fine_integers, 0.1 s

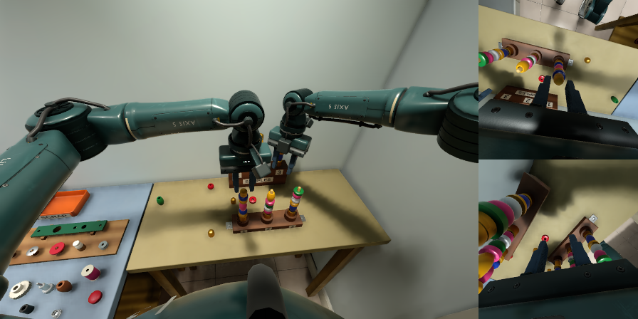R 548 -83 932, -9 5 -99, -49 -87 0, 40. L 423 29 969, 0 0 -100, -21 98 0, 28. Base. Camera 113 9 1329, 75 8 -65, 11 -99 0
54833,-8261,93181,-30093,7792,1556,4026,42315,2929,96903,3367,-31193,56,2803,0,0,0

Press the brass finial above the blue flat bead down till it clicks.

54832,-8263,93154,-30093,7792,1557,4026,42323,2924,96888,3367,-31196,55,2803,12,7,4
